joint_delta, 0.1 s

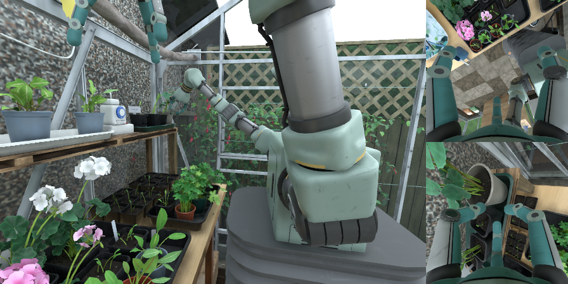R joints 116 50 -67 56 101 -122 -113, 609 -542 1310, 58 -29 -76, -67 36 -65, 37, tips 0 -31 147, 21 12 147, -21 12 147. L joints 166 17 -138 61 -97 161 -134, 367 222 1424, 0 -1 -100, 0 -100 1, 142, tips 0 82 147, 71 -41 147, -71 -41 147. Torso joints 347. Camera 164 538 1315, 19 -97 -16, -98 -19 2

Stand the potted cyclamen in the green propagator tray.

R555571450646634398638509t500500500i505503500m495502500 L499503505503500496507500 T501
